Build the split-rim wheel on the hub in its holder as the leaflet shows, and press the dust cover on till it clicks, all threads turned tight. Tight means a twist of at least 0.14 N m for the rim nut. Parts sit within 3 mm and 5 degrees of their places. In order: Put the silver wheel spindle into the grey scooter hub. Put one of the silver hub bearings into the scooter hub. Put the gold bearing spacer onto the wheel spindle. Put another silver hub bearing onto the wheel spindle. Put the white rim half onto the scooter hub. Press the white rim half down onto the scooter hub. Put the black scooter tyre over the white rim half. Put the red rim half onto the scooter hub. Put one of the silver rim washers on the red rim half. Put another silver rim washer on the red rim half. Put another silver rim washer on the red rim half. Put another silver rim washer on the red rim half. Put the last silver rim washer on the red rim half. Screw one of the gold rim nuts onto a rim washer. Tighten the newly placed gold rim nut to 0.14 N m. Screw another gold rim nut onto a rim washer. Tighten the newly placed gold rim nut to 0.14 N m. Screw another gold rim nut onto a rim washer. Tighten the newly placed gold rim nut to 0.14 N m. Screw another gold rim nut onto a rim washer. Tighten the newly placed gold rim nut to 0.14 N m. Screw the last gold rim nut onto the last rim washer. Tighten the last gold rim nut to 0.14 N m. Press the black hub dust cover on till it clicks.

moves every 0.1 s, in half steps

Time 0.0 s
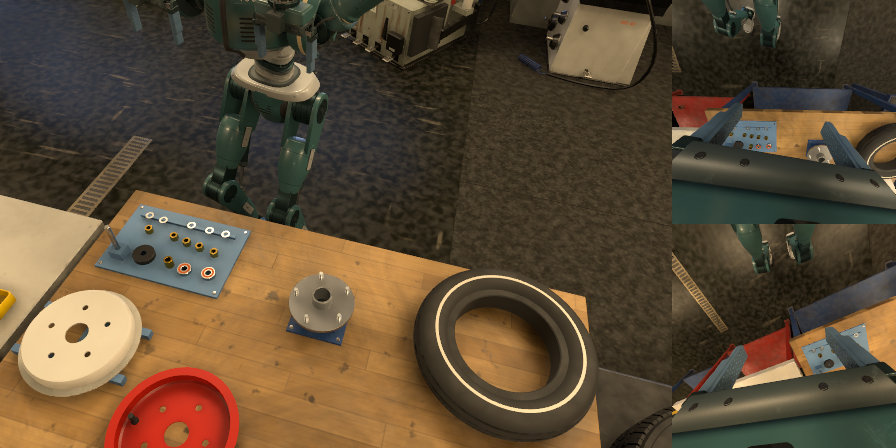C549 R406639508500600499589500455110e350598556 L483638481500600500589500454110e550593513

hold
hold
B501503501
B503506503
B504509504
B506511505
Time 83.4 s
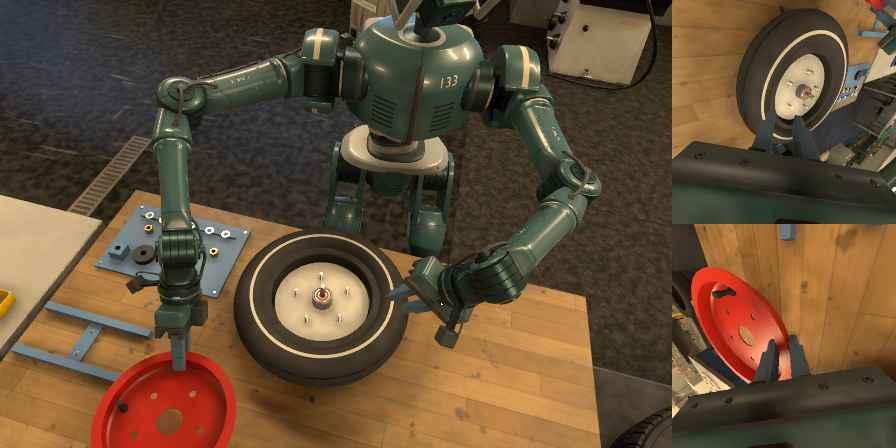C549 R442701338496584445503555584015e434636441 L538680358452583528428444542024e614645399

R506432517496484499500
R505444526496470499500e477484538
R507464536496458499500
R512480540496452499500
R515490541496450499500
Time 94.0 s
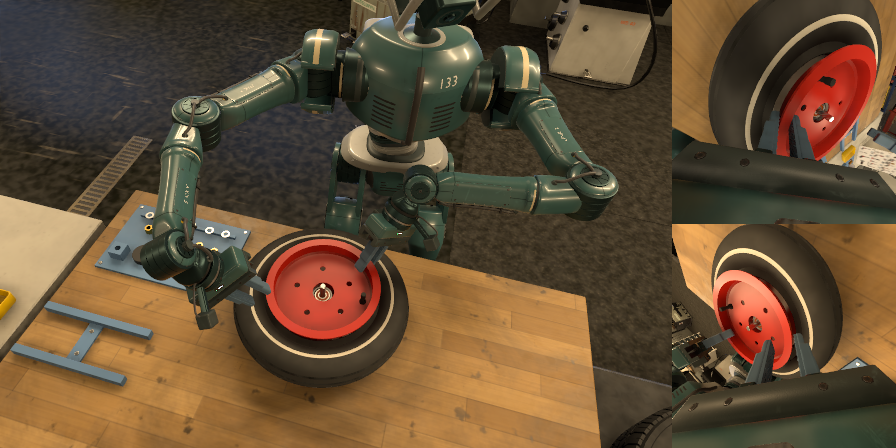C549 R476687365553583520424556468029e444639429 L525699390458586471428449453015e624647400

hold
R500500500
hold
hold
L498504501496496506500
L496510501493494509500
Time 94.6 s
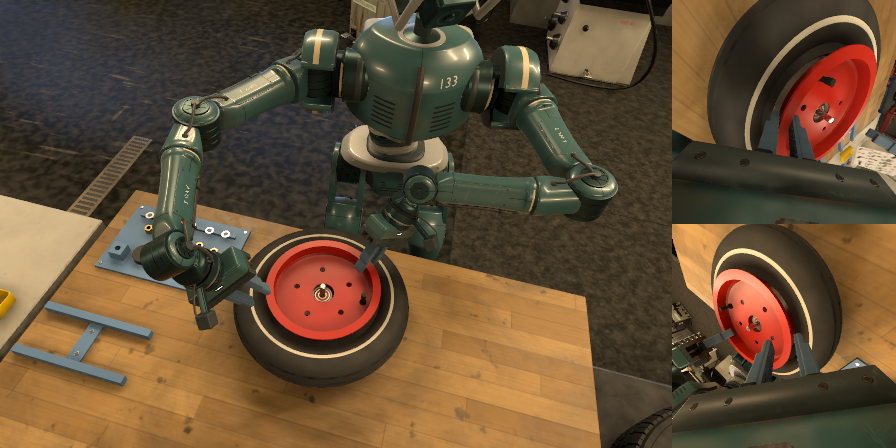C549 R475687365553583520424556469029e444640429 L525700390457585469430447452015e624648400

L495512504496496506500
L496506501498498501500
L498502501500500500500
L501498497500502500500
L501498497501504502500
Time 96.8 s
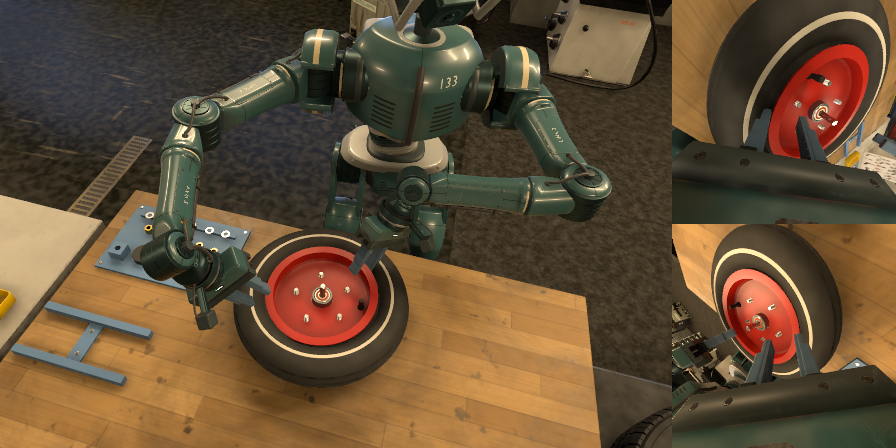C549 R475687365553583520424556468029e444640429 L524701390462588472427453450036e620647399

L505486502500500500503
L505484502
L506484504
hold
hold
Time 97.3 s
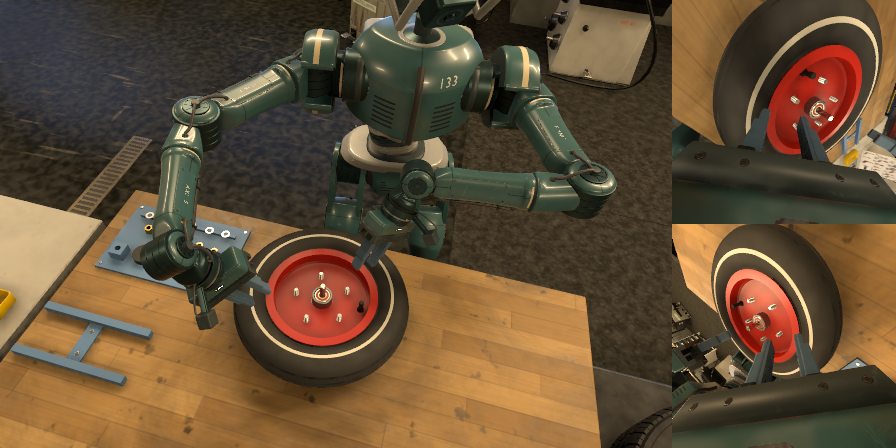C549 R476687365552583520424556468029e444640429 L525697391462588472427452450039e622646399

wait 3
L500502500
L498504501
hold
L500500500
hold
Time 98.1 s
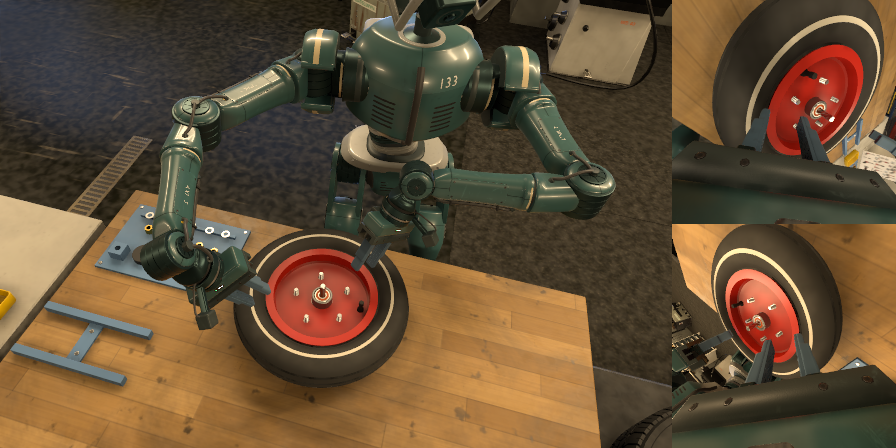C549 R475687365552583520424556468029e444640429 L525698391462588472427453450039e622646399

R497500503 L502494499
R480504526498506505500e467486533 L506472500
R461506552496512512500e438484571 L518448498499500498500
R442508580495518517500e422488602 L546440498502500495500
R430510595495522521500 L577446496509502488500
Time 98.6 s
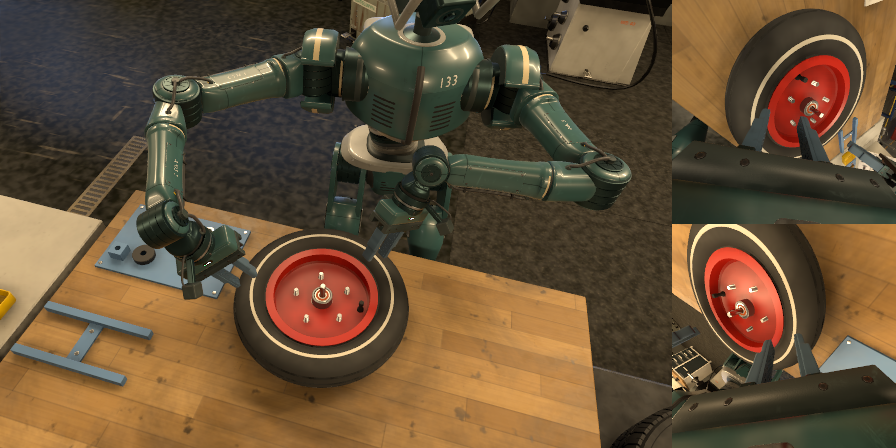C549 R466689378546588512416547475029e432637443 L533687390464589473426455450039e626640400

R426514601495524523500 L607466491512502485500
R426516601495524523500 L626482489513502483500e591480533
R426522601497524522500 L634490488515502482500e596484542
R425528604500524523500 L638492489514500480500
R424534602501524525500 L638492489512500481500
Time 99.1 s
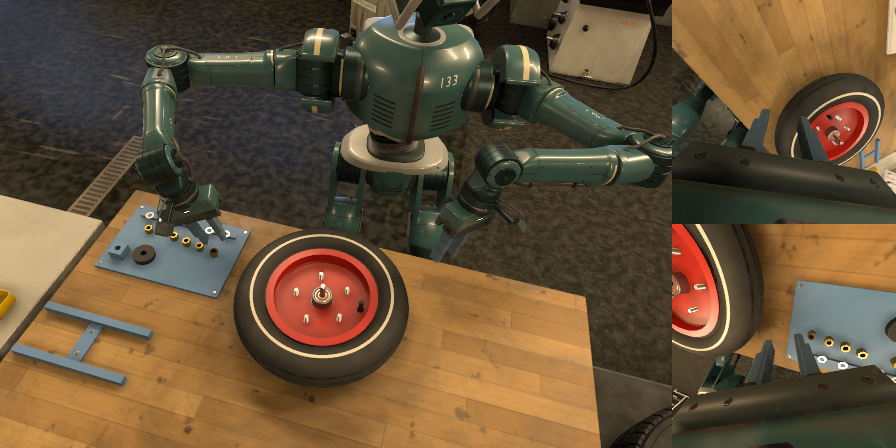C549 R445695406527596501404527495029e419641477 L567683387479597485420474446039e650636410

R425536599501524525500 L636492489512502481500
R425542599502524523500 L640492488514502480500
R428546596504524522500 L638492487514502480500
R440546581504522522500 L626492489513502483500
R452546566505520520500e516518562 L613492489511500483500e539494543
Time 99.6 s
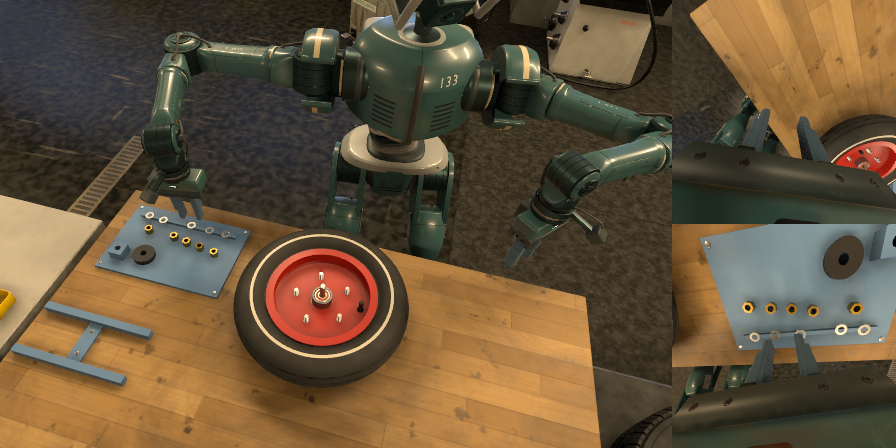C549 R427706430506600498402506517029e421648505 L602680384495600497416494445039e668636424

R469540543503514514500 L584494491509500488500
R484528521503508509500 L551498494506500492500
R493518509 L526500497
R498506501501502502500
L502500499
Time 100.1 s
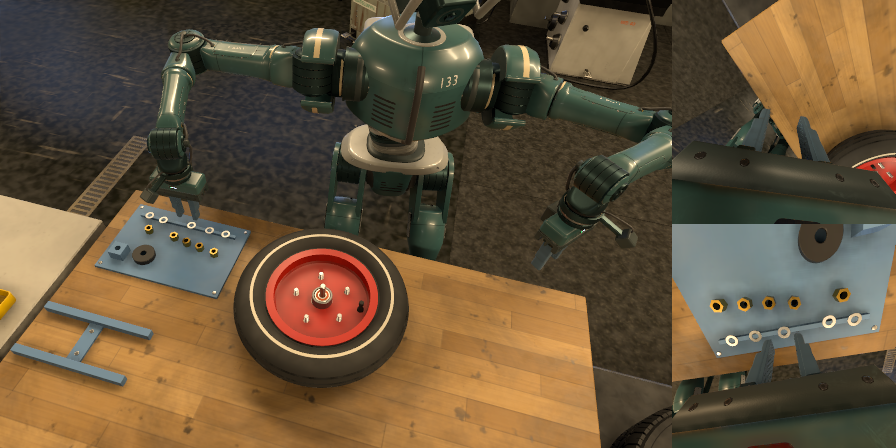C549 R424712435500600500403500522029e423649510 L612679383500600500416500445039e672636429

R500500500
hold
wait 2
R500522500500508500500
R499542498500514500500
R499546498500510500500
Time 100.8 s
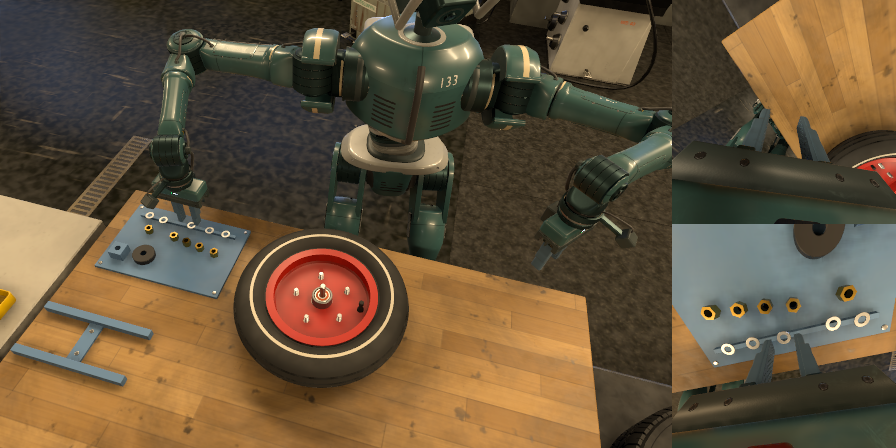C549 R424716435500600500404500528029e422649509 L612679383500600500416500445039e672636429

R501534497
R500518500
hold
hold
R501502502500502500471
hold
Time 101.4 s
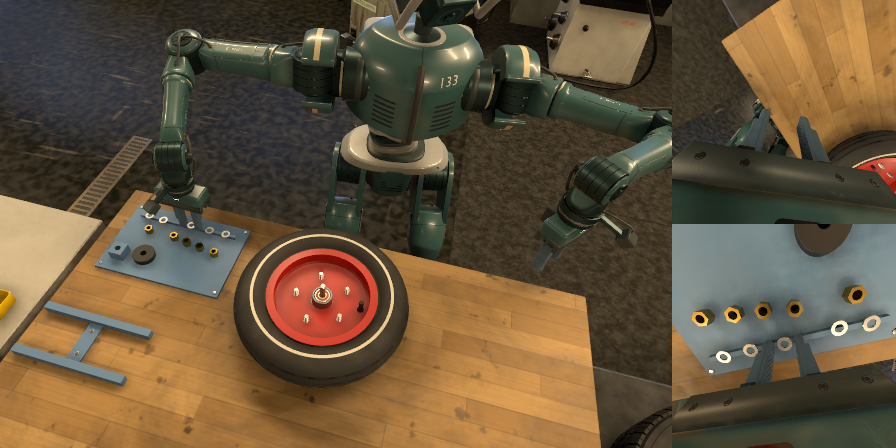C549 R424721434499600500404499529028e422648508 L612680383500600500416500445039e672636429

R501502502501500497500
hold
hold
hold
R505476496
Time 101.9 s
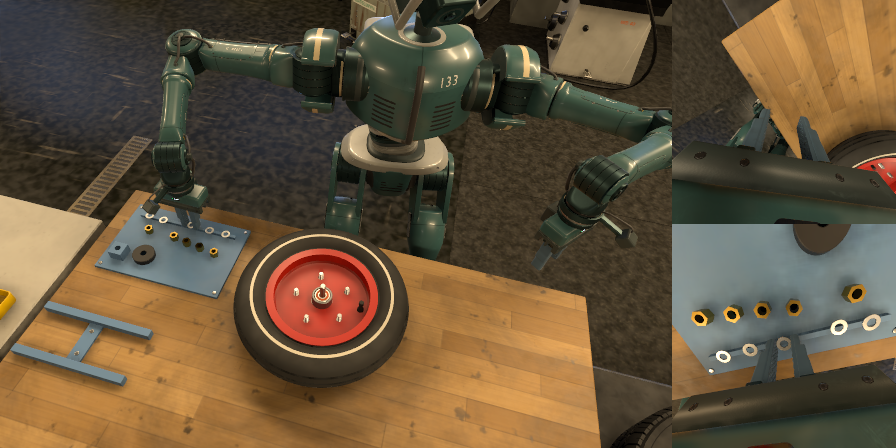C549 R424720435500600500404500529020e422648508 L612680383500600500416500445039e672636429

R513448489
R529428475
R546424462
R563432450
R576440439
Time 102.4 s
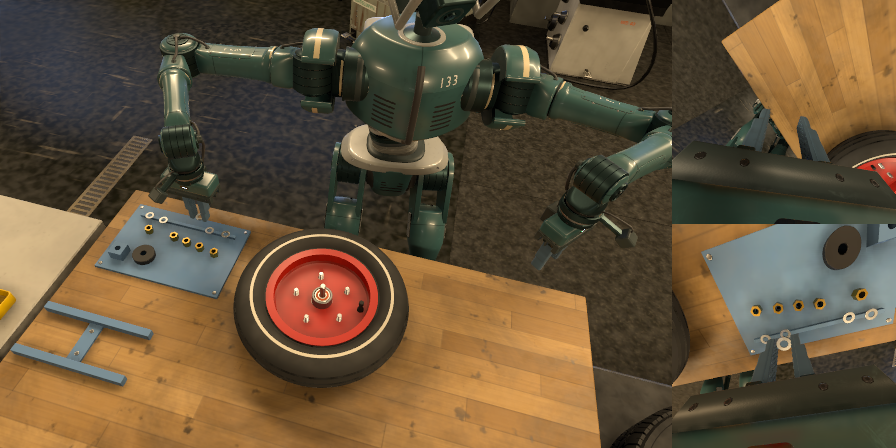C549 R434704427500600500404500529020e420647501 L612679383500600500416500445039e672636429

R583450434
R588458430
R591466427500500500500
R591474427e513464389
R593482426e523460388
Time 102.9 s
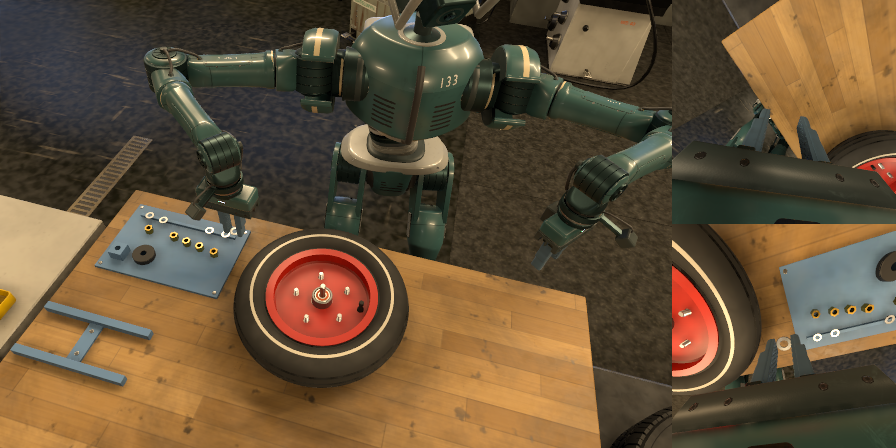C549 R457693408500600500404500529020e420640473 L612679383500600500416500445039e672636429

R592488425
R592498425
R592504425
R585514434
R573524442
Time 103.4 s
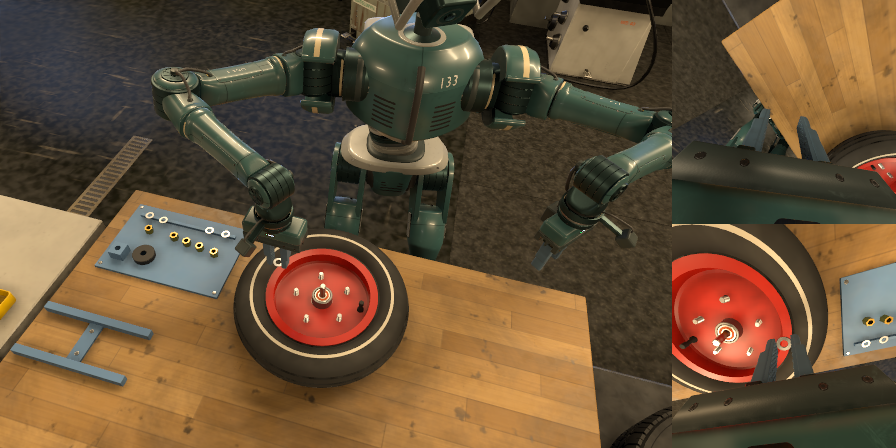C549 R484693386500600500404500529020e432633444 L612679383500600500416500445039e672636429

R556538454
R537546468
R517542483
R506532494
R502518499
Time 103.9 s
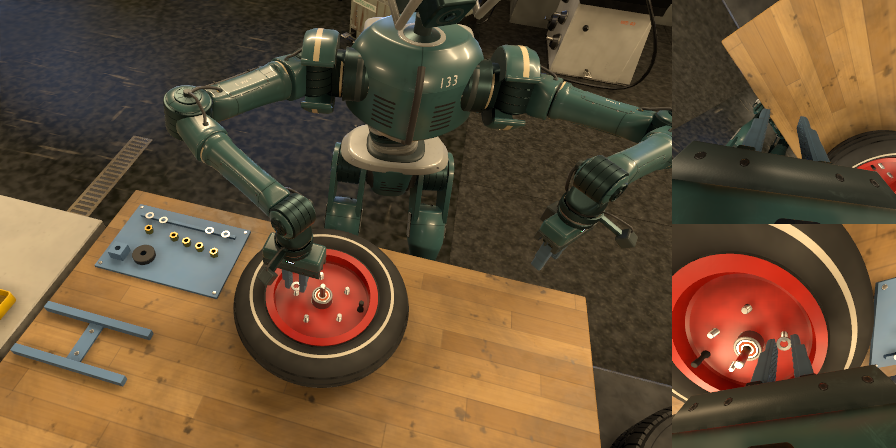C549 R491703380500600500404500529020e439637434 L612679383500600500416500445039e672636429

hold
hold
hold
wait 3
R500512500e503498497
R498524501
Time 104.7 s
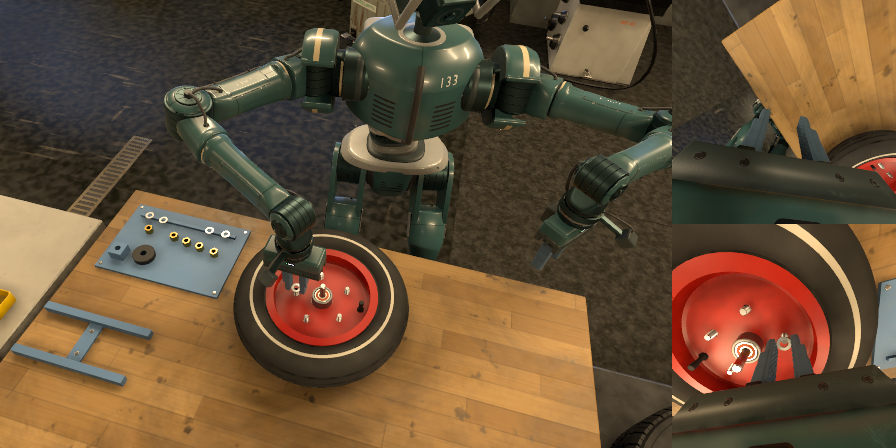C549 R491705380500600500404500529020e439637434 L612679383500600500416500445039e672636429

R497526499
R500524500500500500510 L500500500
R500514500
hold
hold
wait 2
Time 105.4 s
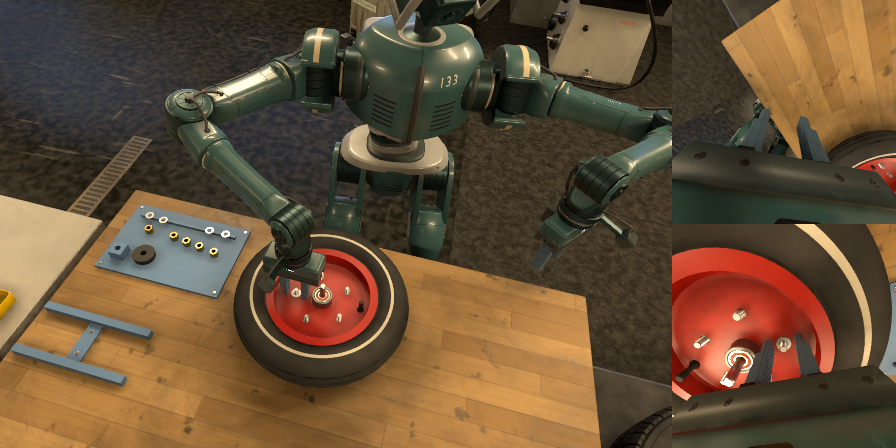C549 R491709380500600500404500529030e439639433 L612679383500600500416500445039e672636429

R497470503
R493442509
R479430525
R462436541
R444448558
